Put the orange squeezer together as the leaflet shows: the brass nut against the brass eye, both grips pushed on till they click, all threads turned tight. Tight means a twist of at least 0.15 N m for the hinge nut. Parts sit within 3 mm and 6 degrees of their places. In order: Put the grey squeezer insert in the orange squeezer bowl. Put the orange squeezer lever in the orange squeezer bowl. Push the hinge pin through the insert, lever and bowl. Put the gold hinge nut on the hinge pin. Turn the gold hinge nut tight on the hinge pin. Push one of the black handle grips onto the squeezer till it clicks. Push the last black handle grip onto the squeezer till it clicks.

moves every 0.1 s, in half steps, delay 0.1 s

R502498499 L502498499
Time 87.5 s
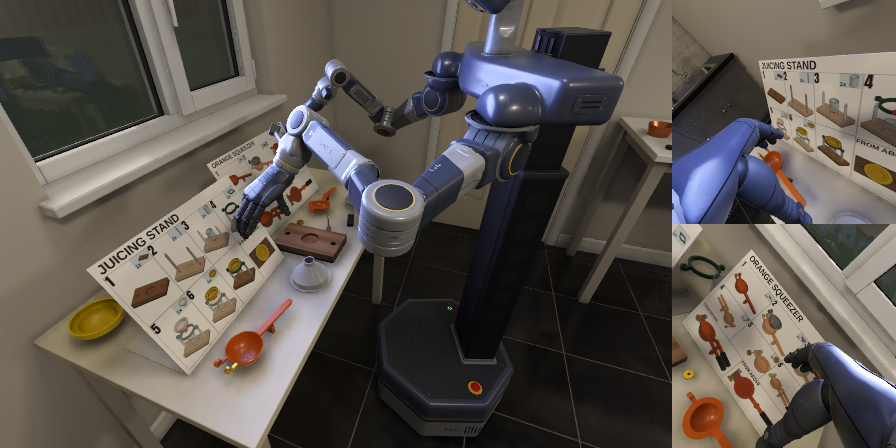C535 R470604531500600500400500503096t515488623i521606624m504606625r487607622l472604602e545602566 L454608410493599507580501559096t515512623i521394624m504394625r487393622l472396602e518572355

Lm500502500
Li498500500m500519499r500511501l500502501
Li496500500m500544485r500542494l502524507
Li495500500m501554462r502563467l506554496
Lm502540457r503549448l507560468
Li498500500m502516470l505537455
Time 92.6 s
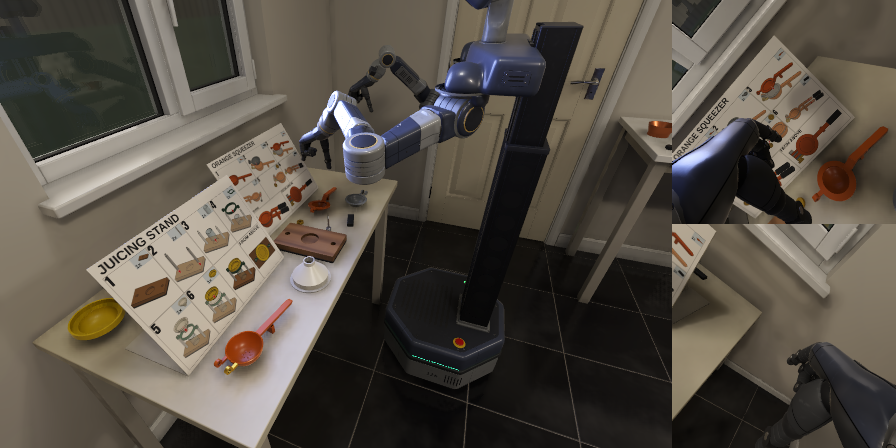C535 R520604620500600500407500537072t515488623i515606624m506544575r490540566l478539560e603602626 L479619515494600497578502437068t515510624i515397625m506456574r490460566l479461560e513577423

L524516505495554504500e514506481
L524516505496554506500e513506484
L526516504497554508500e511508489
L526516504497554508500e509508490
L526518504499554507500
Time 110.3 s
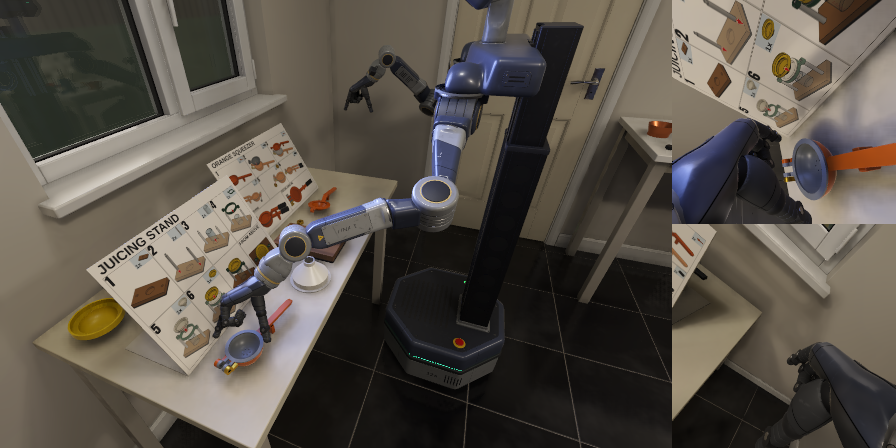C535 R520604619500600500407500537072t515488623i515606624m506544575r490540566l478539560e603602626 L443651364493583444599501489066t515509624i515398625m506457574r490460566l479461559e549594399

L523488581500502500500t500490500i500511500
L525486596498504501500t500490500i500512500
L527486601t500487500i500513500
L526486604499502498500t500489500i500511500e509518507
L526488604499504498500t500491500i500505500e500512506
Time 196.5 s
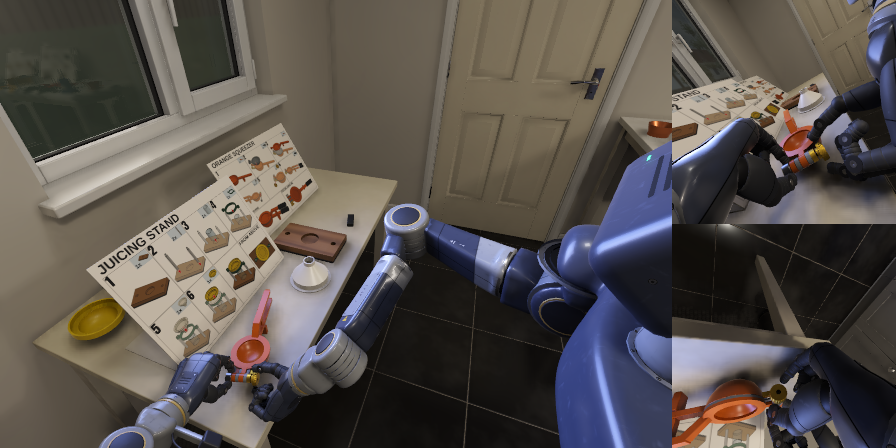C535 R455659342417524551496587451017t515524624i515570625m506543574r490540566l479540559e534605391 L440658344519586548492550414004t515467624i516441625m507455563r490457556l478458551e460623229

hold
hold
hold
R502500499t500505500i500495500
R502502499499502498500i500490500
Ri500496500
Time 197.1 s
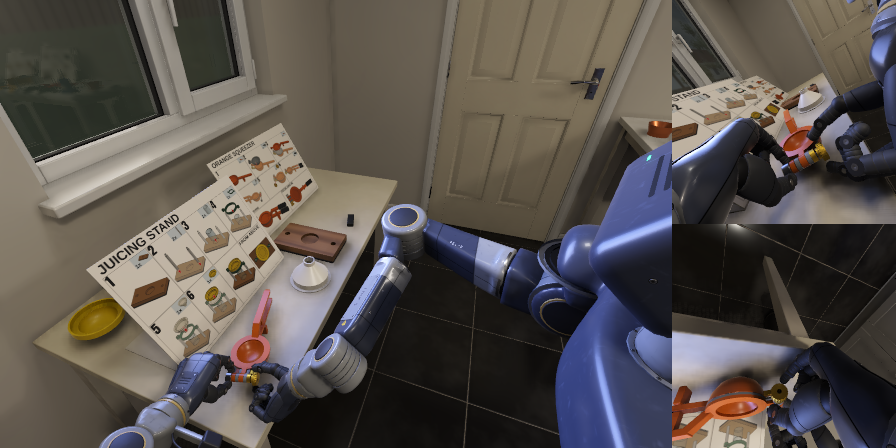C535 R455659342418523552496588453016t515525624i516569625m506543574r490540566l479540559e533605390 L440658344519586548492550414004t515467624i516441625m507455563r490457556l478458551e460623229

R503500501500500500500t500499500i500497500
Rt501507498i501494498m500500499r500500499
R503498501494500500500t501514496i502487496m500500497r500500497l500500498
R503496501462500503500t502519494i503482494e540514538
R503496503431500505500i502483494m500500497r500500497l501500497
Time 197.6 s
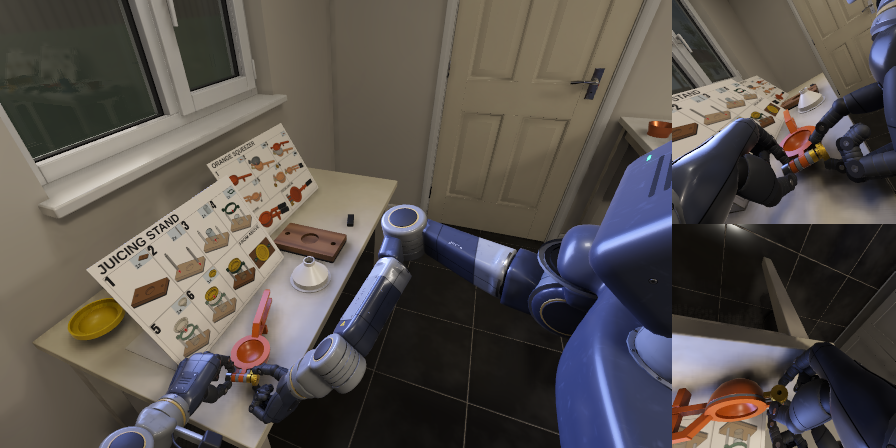C535 R455660342418525552496587451010t515528624i516564625m506543573r490540565l479540559e534605391 L440658344519586548492550414004t515467624i516441625m507455563r490457556l478458551e460623229

R505494507417500509500t502518495m500500497r500500497
R505494507413500510500m500500497r500500497l501501498
R502496506417500509500t503518495m500500497r500500497l500500498
R502496506423500508500e575556519
R502496506427500507500m500500497r500501497l500500498e575598493
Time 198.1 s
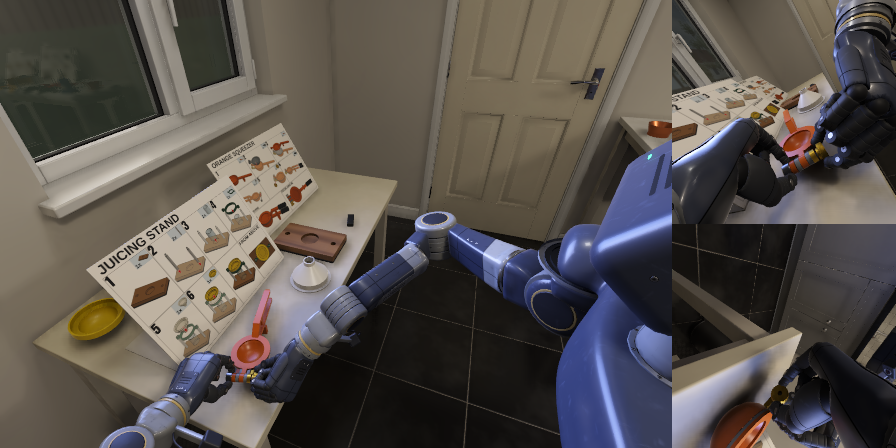C535 R455659342416548524492532406009t514529624i515563625m506544568r490540560l479540555e557619405 L440658344519586548492550414004t515467624i516441625m507455563r490457556l478458551e460623229

R500498506430500508500e571638457
R501498508428500509500m500500497l500501498
R503500507421500509500
R502502506417500509500m500501498r499501499
R502502506415500509500e516588394
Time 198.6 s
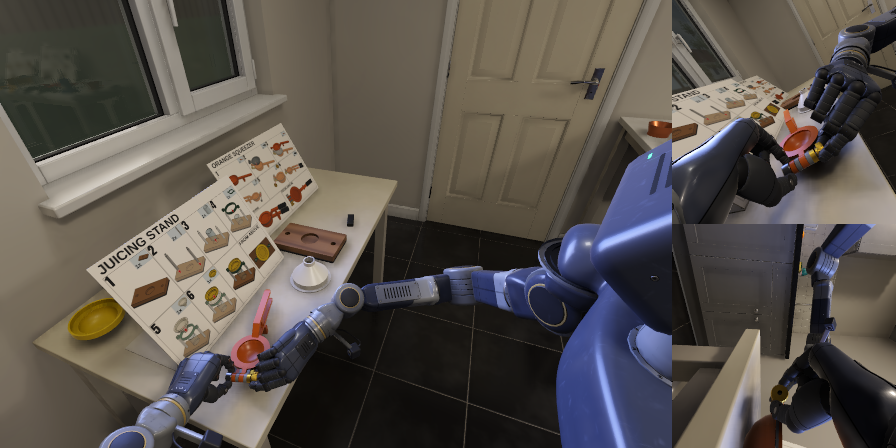C535 R455659343413547489491462408009t515529624i515563625m506544564r490541557l478541552e575652391 L440658344519586548492550414004t515467624i516441625m507455563r490457556l478458551e460623229

R502504506421502509500m500501499r500501499l500501499
R502502504453502507500
R503500501
Rr499502499
hold
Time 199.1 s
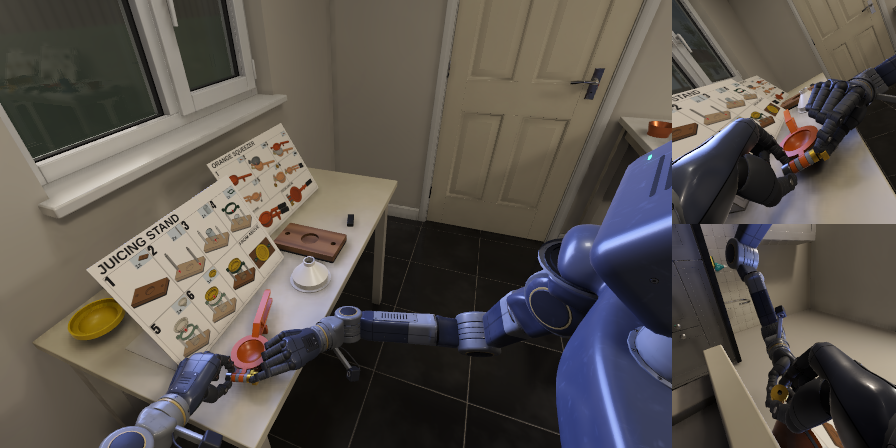C535 R455659344410530468494420440010t515529624i515563625m506545563r490542556l478542551e577666372 L440658344519586548492550414004t515467624i516441625m507455563r490457556l478458551e460623229

Rt502513497i502488497r500501500
Rt501504499i501497499r501499500
Rt500499500i500501500
Rt500498500i500502500r500499500
Rt500497500i500503500
Rt500497500i500503500
Rm500500501r500500501l500500501
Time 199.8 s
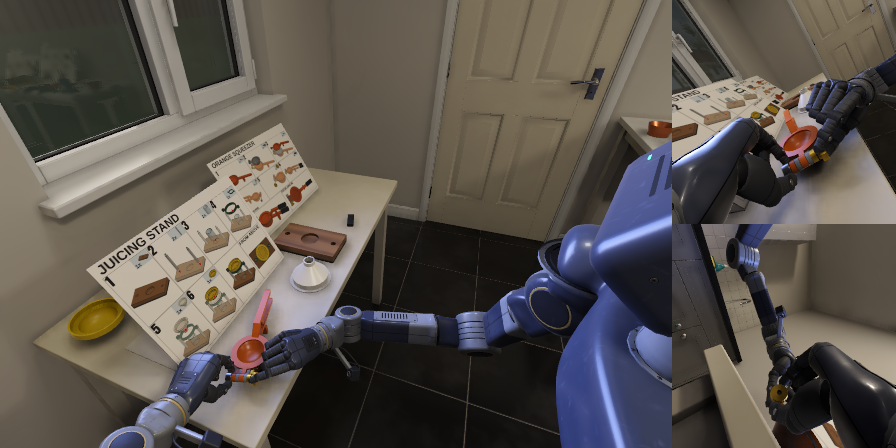C535 R455659344410530469494420440014t515527624i515566625m506545563r490542556l478542551e577666372 L440658344519586548492550414004t515467624i516441625m507455563r490457556l478458551e460623229

Ri500502500m500499505r500499504l500499501
Rt500499500m500498507l501498505
Rm500499507r500499507l500499503
R504498498508500499500m500500505l501499505
R510496494540500496500m500501503r500500504l500499504e506476545
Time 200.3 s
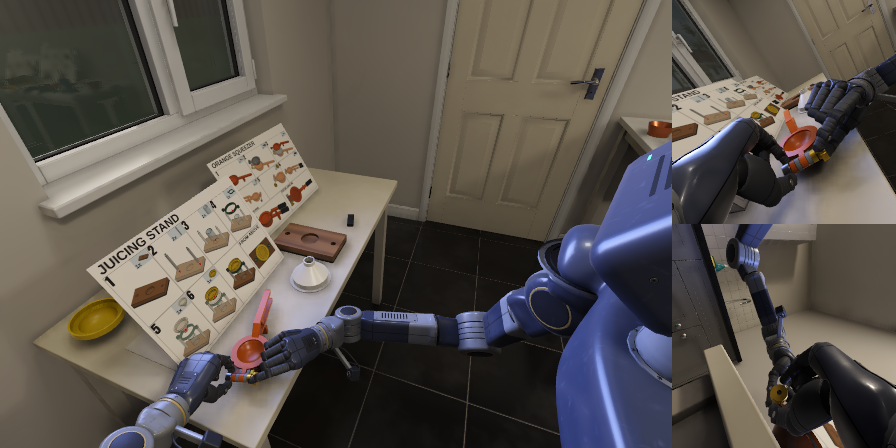C535 R455659344410530469494420440017t515524624i515569625m506543570r490541561l478540555e577666372 L440658344519586548492550414004t515467624i516441625m507455563r490457556l478458551e460623229

R516492491571498494500m500500502r500500502l501499504
R513494495585500491500m500500502l500500502
R506496493585500491500r500500501
R501498493579500491500e450362608
R501500493573500493500
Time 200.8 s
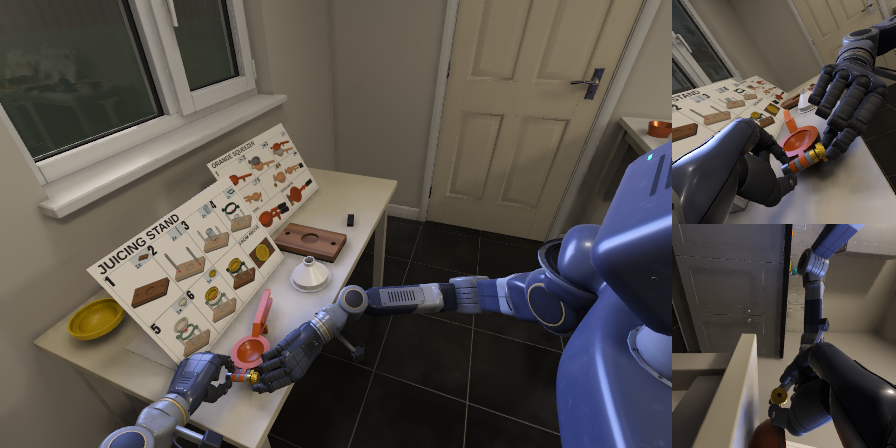C535 R457659343413548493491470405017t515524624i515570625m507543574r490540565l479539559e576650394 L440658344519586548492550414004t515467624i516441625m507455563r490457556l478458551e460623229

R501500493571498494500
R499498492575498493500e418400511
R495500493579500493500e410424486
R492500497582502494500
R492502497586502492500
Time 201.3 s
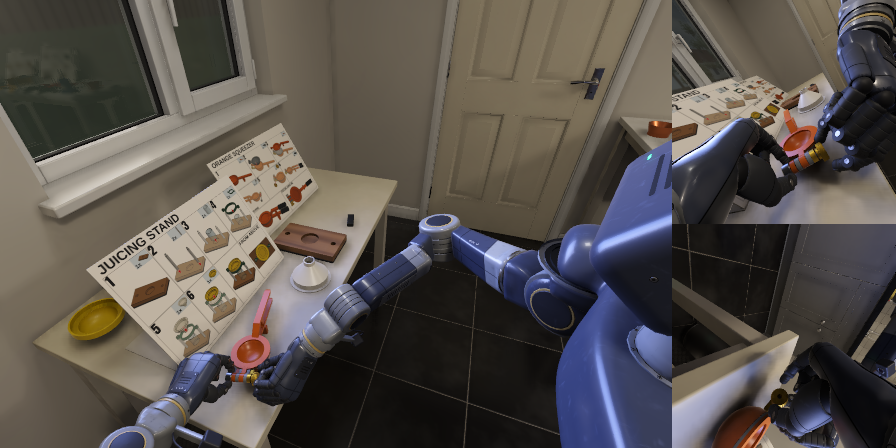C535 R457660342416546528493542409017t515524624i515570625m507543574r490541566l478539559e555618404 L440658344519586548492550414004t515467624i516441625m507455563r490457556l478458551e460623229

R494504496588502492500
R498502496569502495500
R502500499535500496500
R503500503510500498500
hold
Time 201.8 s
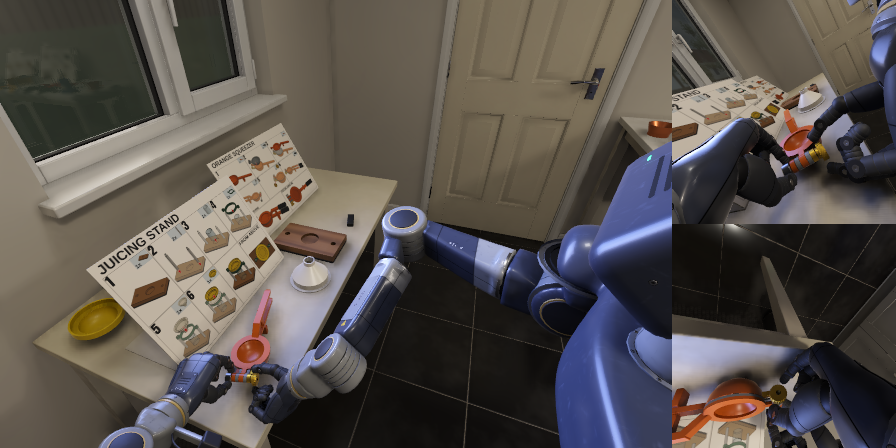C535 R455659342418524552496588453017t515524624i515570625m507543574r490541566l478539559e533606390 L440658344519586548492550414004t515467624i516441625m507455563r490457556l478458551e460623229

hold
hold
Rt500503500i499497500
R502500499t500505500i499495500
Ri500495500
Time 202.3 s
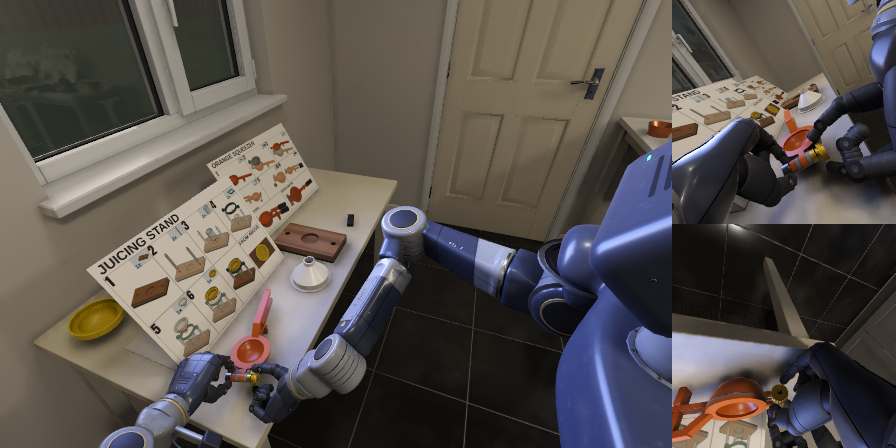C535 R455660342418524552496588453015t515525624i515568625m507543574r490541566l478539559e533606390 L440658344519586548492550414004t515467624i516441625m507455563r490457556l478458551e460623229

Rt500504500i500495500
Rt501500500i500498500
R502498499494500500500t501507498i501493498m500500499r500500499l500500499
R503498501462500503500t501514496i502486495m500500497r500500497l501500497
R504496505429500506500t501519494i503483494e578542563
R505494507414500508500m500500497r500500497l501501497
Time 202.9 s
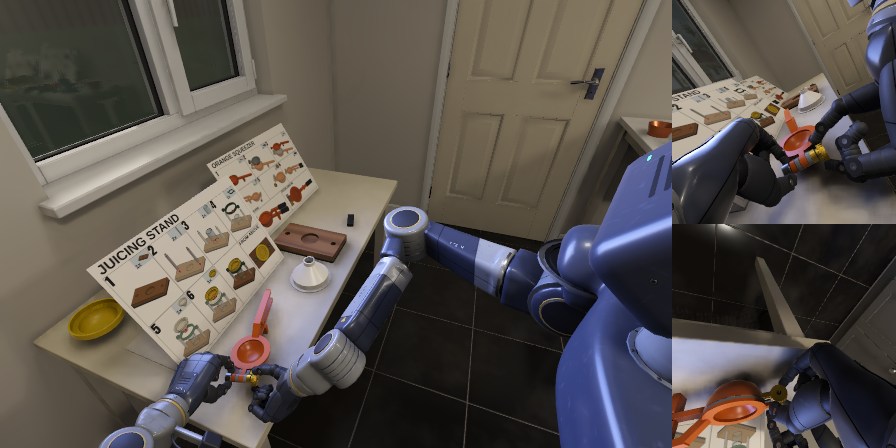C535 R455660342418529549495582443010t515528624i515563625m507544573r490541565l479539558e537608393 L440658344519586548492550414004t515467624i516441625m507455563r490457556l478458551e460623229

R503494507412500508500t503519495m500500497r500500497
R502494506417500509500t504518495i502484495m500500497l500500498
R502496506423500508500t505518495m500500497r500500497l500500498e580566514
R502498506425500507500m500500497l500500498e577610483
R502498506426500509500m500500497r499501497l500501498e572640450
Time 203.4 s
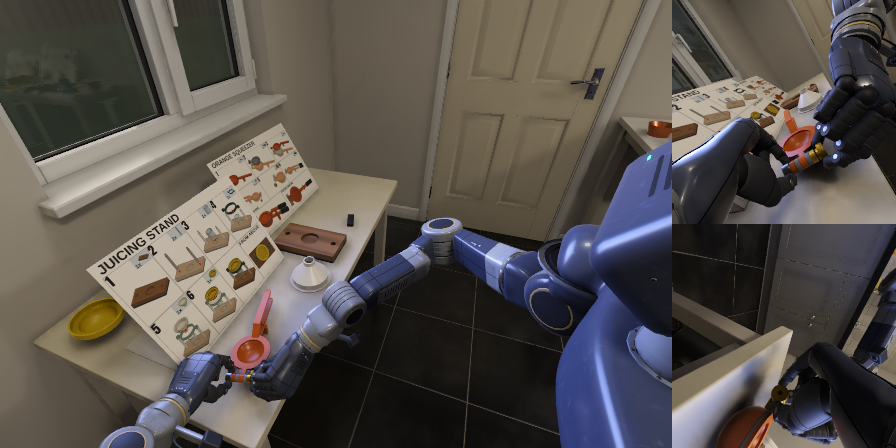C535 R455659342415550516491517402009t513529624i515563625m507544568r491540560l479540554e561625405 L440658344519586548492550414005t515467624i516441625m507455563r490457556l478458551e460623229

R503498507424500510500 Lt505471487
R503500507420500510500m500500497r500501498l500501498
R502502506415500509500
R502504506412500508500
R502504506427500507500i503483494m500501499r499501499e503548423
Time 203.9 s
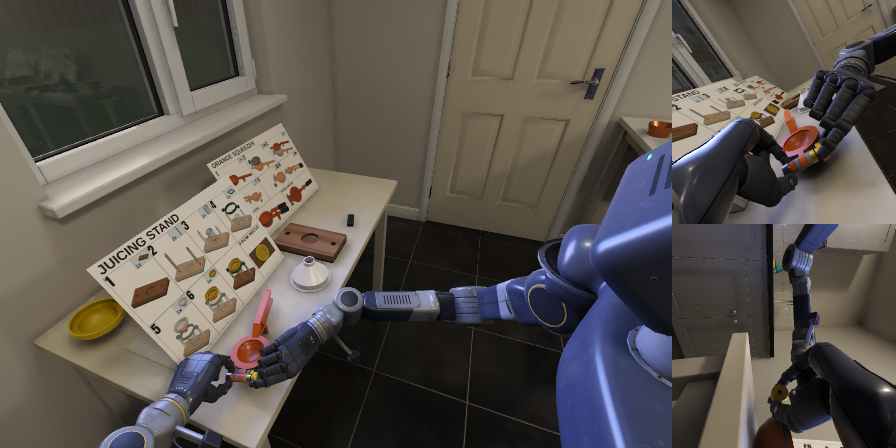C535 R455659343411542480492444417009t514529624i515563625m507544563r490542557l478541551e577660382 L440658344519586548492550414004t516467624i516441625m507455563r490457556l478458551e460623229

R501502502463502505500
R502500499490502502500
hold
hold
Rt502511497i501490497
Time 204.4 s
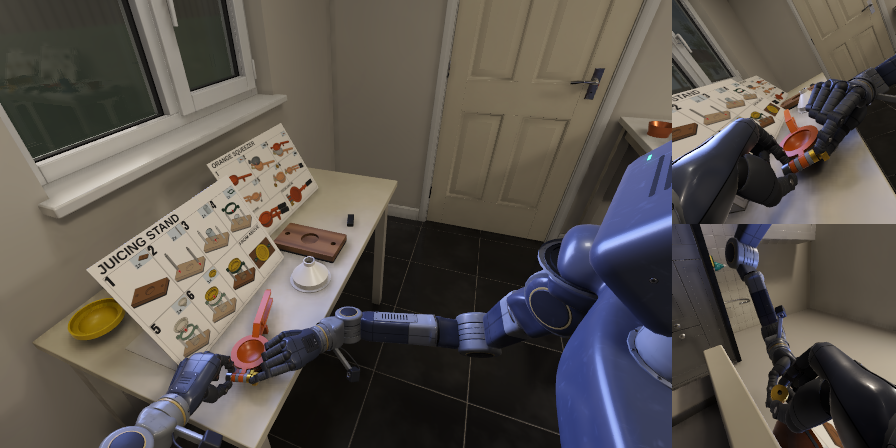C535 R455659344410530469494420441009t514529624i516563625m507545562r490542556l478541551e577667372 L440658344519586548492550414004t516467624i516441625m507455563r490457556l478458551e460623229

Rt500502500i500498500
Rt500499500i500501500
Rt500498500i500502500
Rt501497500i500503500
Rt501497500i500504500
Rm500500501r500500501
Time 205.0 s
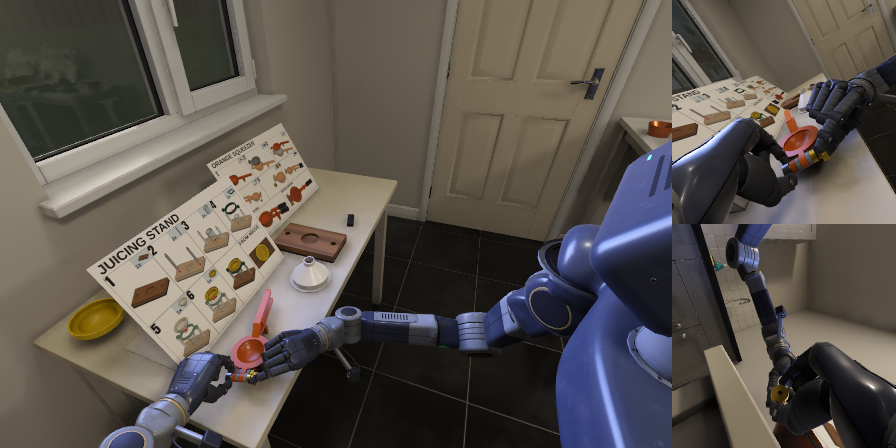C535 R455659343410530469494420440014t514526624i515566626m507545562r490542556l478541551e577667372 L440658344519586548492550414004t516467624i516441625m507455563r490457556l478458551e460623229

Rm500499505r500498503l501498503
Ri500501500m500498507r500498506l500498505
Rm499498507r500499504
Rm499500506r500500503
Rr500500502l501500502
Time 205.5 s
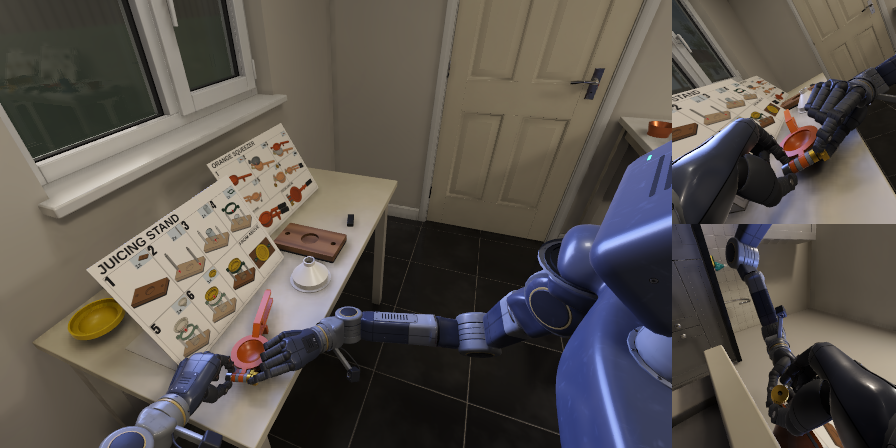C535 R455659343410530469494420440016t514524624i515569626m506542570r490540561l478539556e577667372 L440658344519586548492550414004t516467624i516441625m507455563r490457556l478458551e460623229

R504498500513500499500m500500502
R511496495548498495500m500501502r500500502l501500502e506474550
R516492491577498492500r500500502l500500502e504446587
R510494494586500492500r500500502e491418608
R504496494584500493500r500500502l500500501
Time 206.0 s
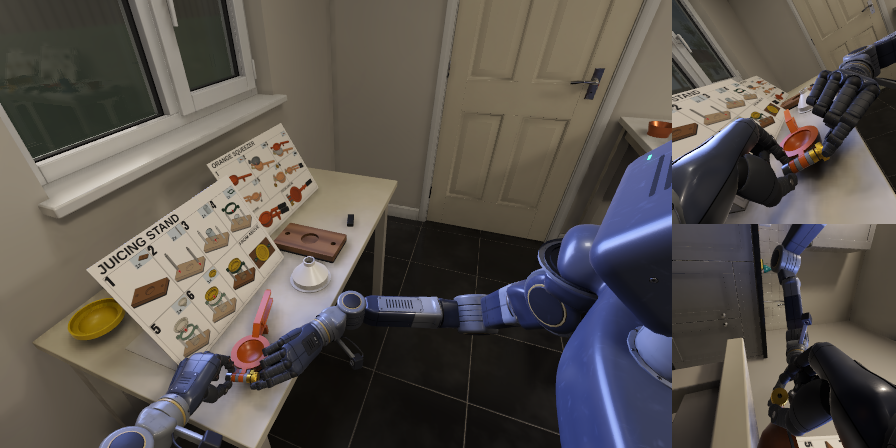C535 R457659343412544483492451413017t514524624i515570626m506544574r490540565l479539559e578661382 L440658344519586548492550414004t516467624i516441625m507455563r490457556l478458551e460623229

R503498492579500491500
R503500492574500491500
R501500493575498493500
R497500493579500493500
R491500495584502493500
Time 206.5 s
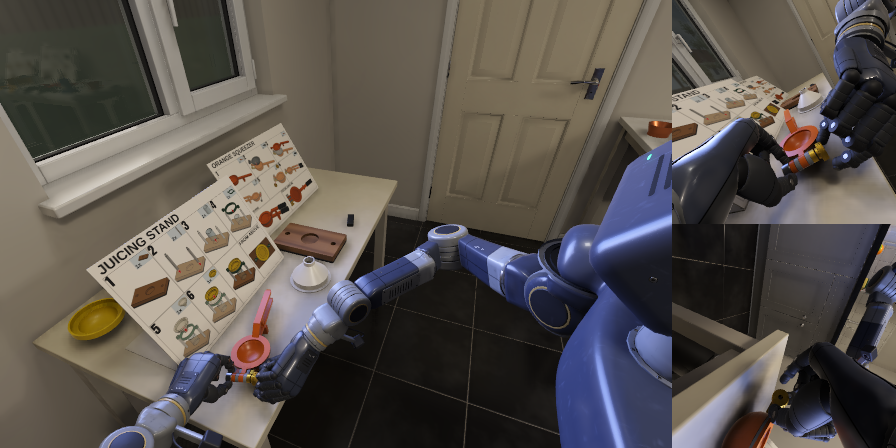C535 R457660342415549519492524403017t514524624i515570626m506544574r490540566l478539559e564627405 L440658344519586548492550414004t516467624i516441625m507455563r490457556l478458551e460623229

R490500496586502492500
R494502496586500492500e395430446
R499504498584500493500
R500502500559502495500
R502500499
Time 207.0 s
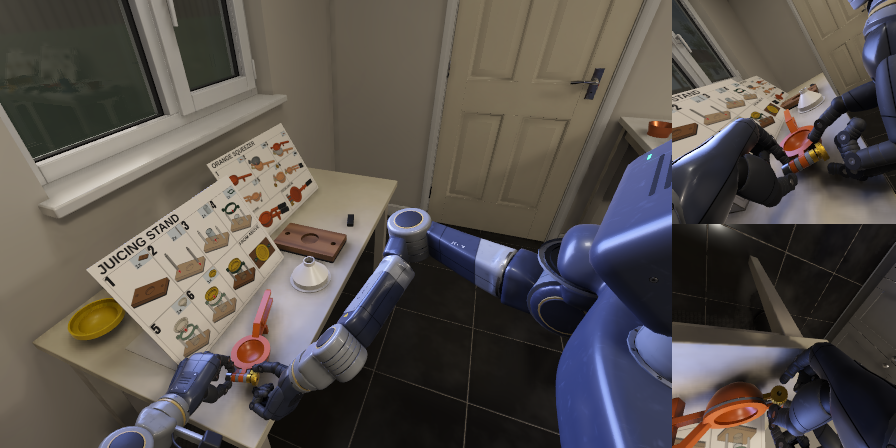C535 R455660342417526550495586449017t515524624i515570626m506544574r490540566l478539559e537609393 L440658344519586548492550414004t516467624i516441625m507455563r490457556l478458551e460623229

hold
hold
R503500501
hold
hold
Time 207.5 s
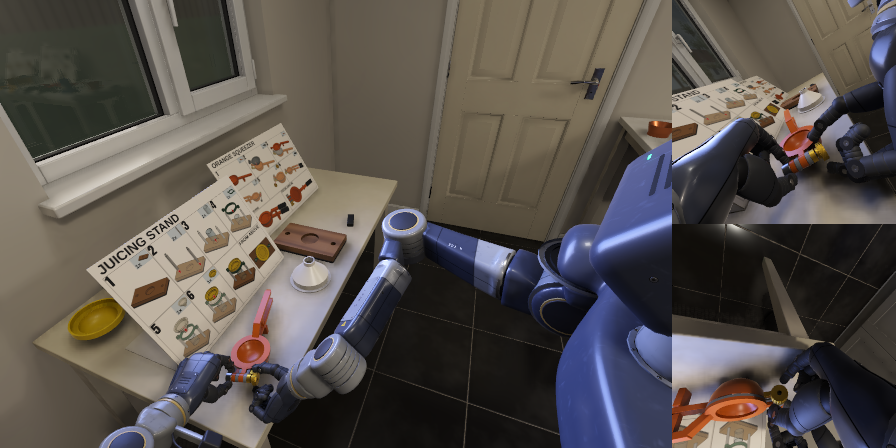C535 R455660342418524552496588453017t515524624i515570626m506544574r490540566l478539559e534608390 L440658344519586548492550414004t516467624i516441625m507455563r490457556l478458551e460623229

R503500501
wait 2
R501498502t501502500i500497500
Rt501505500i500495500
R501498502503500501500t500505500i499495500
Rt500504500i500494500
Rt500501500i500498500
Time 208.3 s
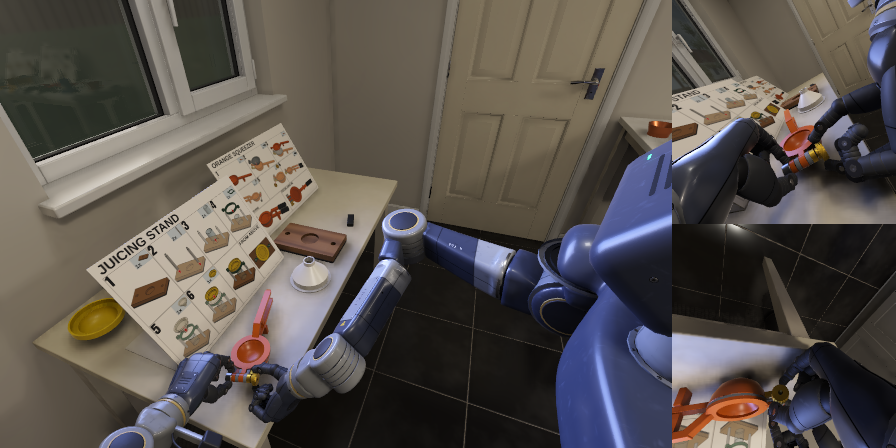C535 R455660343418524552496588453012t515528624i515566626m506544574r490540566l478539559e534608390 L440658344519586548492550414004t516467624i516441625m507455563r490457556l478458551e460623229

R503500501494500500500t500507498i501492497m500500499r500500499l501500499 Lt504472487
R503498501462500503500t501514496i502486495m500500497r500500497l501500497
R503496503429500506500t502518494i503483494
R505492507415498509500t502519494m500500497r500500497l501500497
R505494507412498508500t503519494m500500497r500500497e598556548
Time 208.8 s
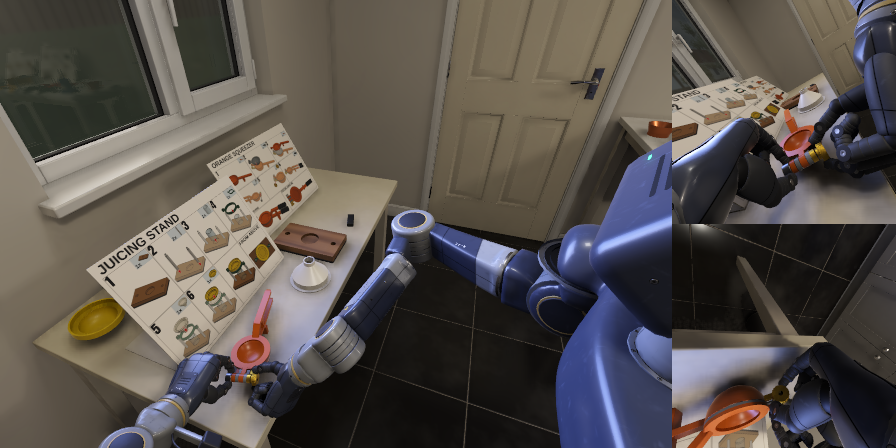C535 R455660342418535544494572431009t514529624i516562625m506544572r490540564l479539557e542613397 L440658344519586548492550414005t516467623i516441625m507455563r490457556l478458551e460623229

R502494506416500507500m500500497l500500498
R502496506419500508500m500500497r500500497l500500498e582576509
R503498507421500509500e582624474
R501498508423500508500i502483494m500500497r500501497l500501498e571642442
R501498508421500509500
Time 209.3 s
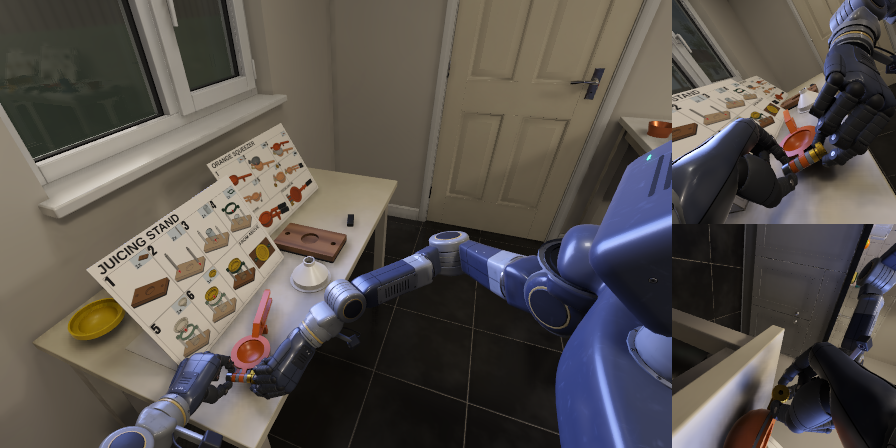C535 R455659343414551509491501400009t514530624i516563625m506544568r490540560l479539554e567635402 L440658344519586548492550414005t516467623i516441625m507455563r490457556l478458551e460623229

R503500507418500511500t504518495m500500497r500501498l500501498
R502502506415500509500
R502504506412500508500m500501498r500501499l500501499e509568403 Lt503472488
R502502506433500506500
R503500501469502504500
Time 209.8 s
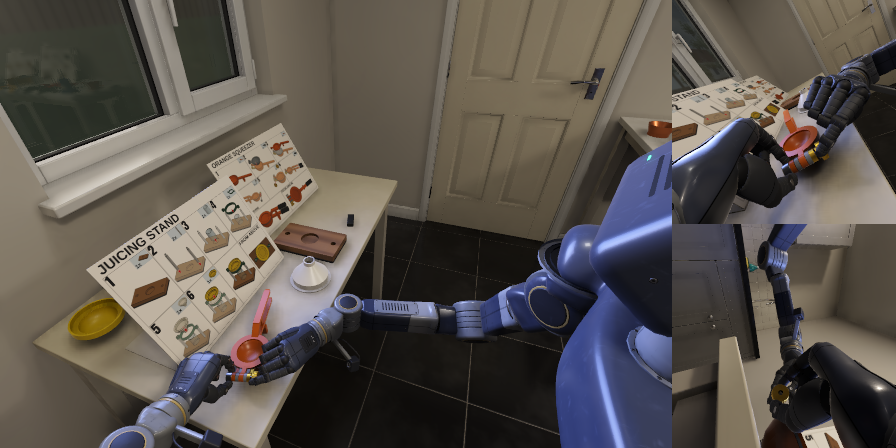C535 R455659344411536472493429430009t515529624i516563625m506544564r490541557l478541551e577664376 L440658344519586548492550414005t516467623i516441625m507455563r490457556l478458551e460623229

Rr500501499
R502498499
hold
Rt502509498i501491498
Rt499500500i500499500
Rt500499500i500501500
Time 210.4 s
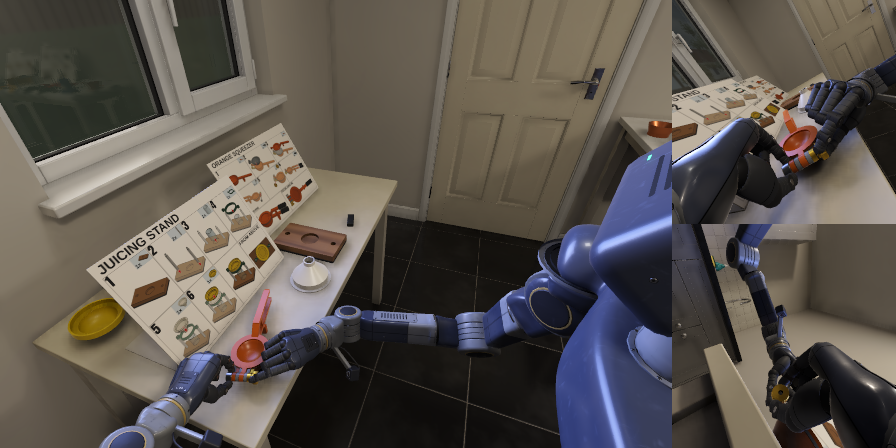C535 R455659344410530469494420440010t515529624i516563625m506545563r490542556l478541551e577667372 L440658344519586548492550414005t516467623i516441625m507455563r490457556l478458551e460623229

Rt500498500i500503500
Rt500497500i500504500
hold
Rt500498500m500500501r500499501l500500501
Ri500501500m500499505r500499504l500500503 L502498499
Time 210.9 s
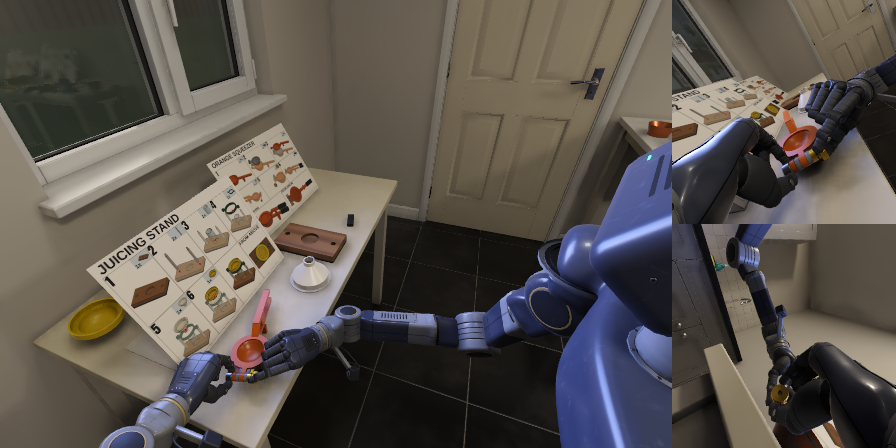C535 R455659344410530469494420440016t515525624i516568625m506545563r490542556l478541551e577667372 L440658344519586548492550414005t516467623i516441625m507455563r490457556l478458551e460623229

Rm500500506l500499503
Rt500499500i499501500m500500506r500499507l501498505
Rm500500503l500499503
Rm500500502r500499505l500500503 Lt502472488
R506498498519498499500m500500502l500500502
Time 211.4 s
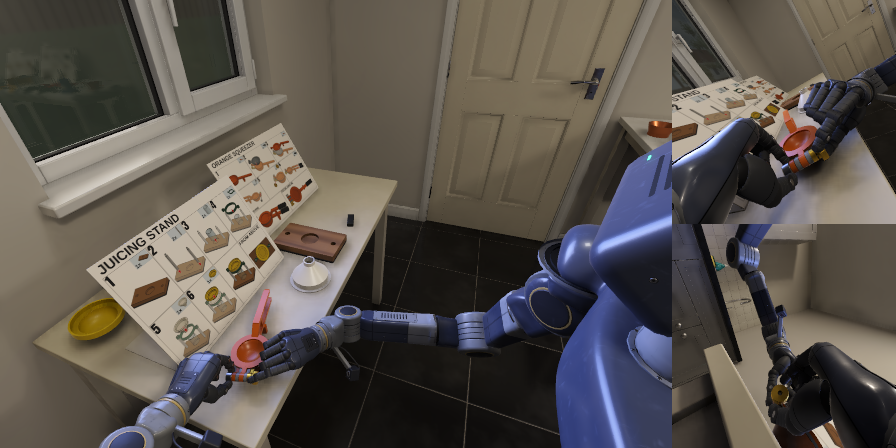C535 R455659344410530469494420440018t515524624i515569626m506544570r490540564l478540556e577667372 L440658344519586548492550414005t516467623i516441625m507455563r490457556l478458551e460623229

R515496494554498495500m500500502
R517494493579500493500m500500502l501499502e506446586
R508494494586500492500m500500502e488414611
R503496492585500491500
R502498490581500492500m500499501
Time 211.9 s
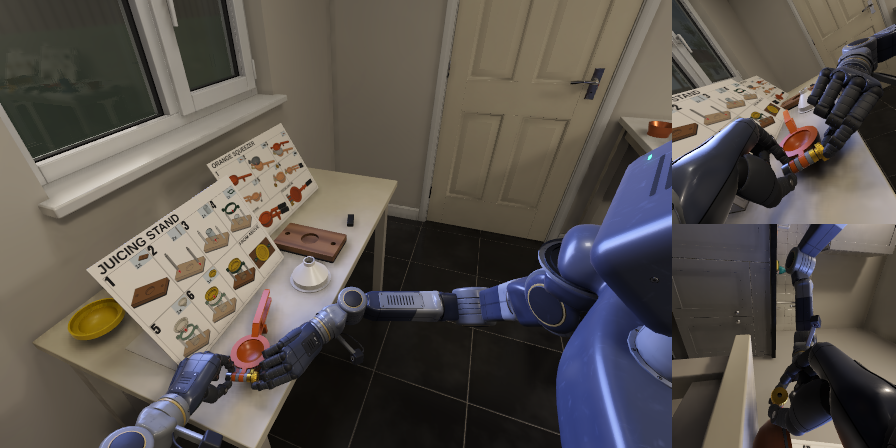C535 R457659343412546489492461408018t515524624i515570626m507544573r490540566l479539559e577655389 L440658344519586548492550414004t515467623i516441625m507455563r490457556l478458551e460623229

R502500490578500494500
R499500492578500494500
R495500493581500492500
R492502497583502491500
R492502497586502492500
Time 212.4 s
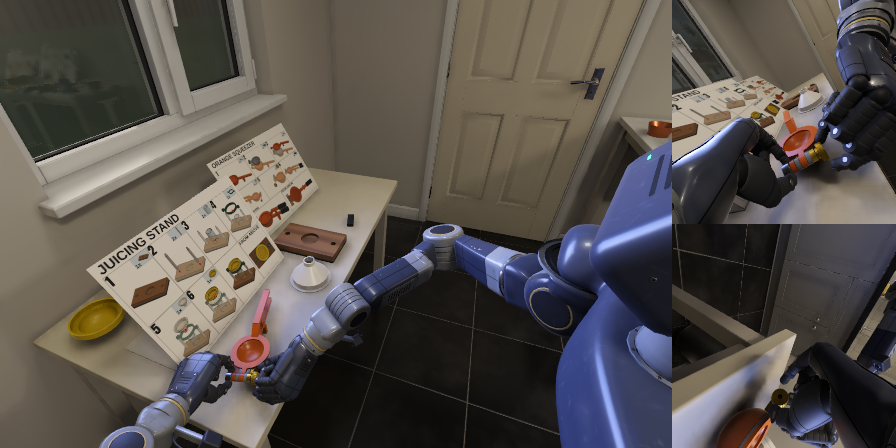C535 R457660342415547526492537407017t515524624i515569626m507543574r490540566l479539560e558624403 L440658344519586548492550414004t515467623i516441625m507455563r490457556l478458551e460623229

R495502498588500492500e394430444
R498502496579500493500
R501500497546502496500
R503500501
hold
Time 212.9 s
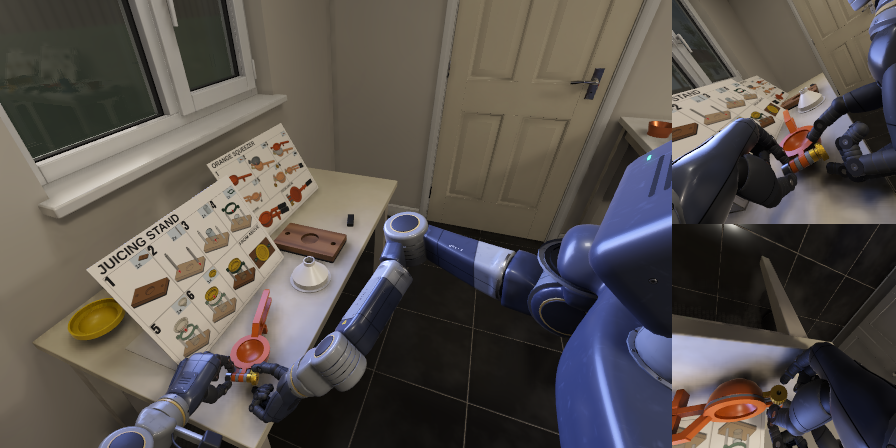C535 R455659342418524552496588453017t515524624i515569626m507543574r490540566l479539560e534610391 L440658344519586548492550414004t515467623i516441625m507455563r490457556l478458551e460623229

R503500503500500500500
hold
Rt500505500i500494500
R501498497
R499498498t500505500i500494500
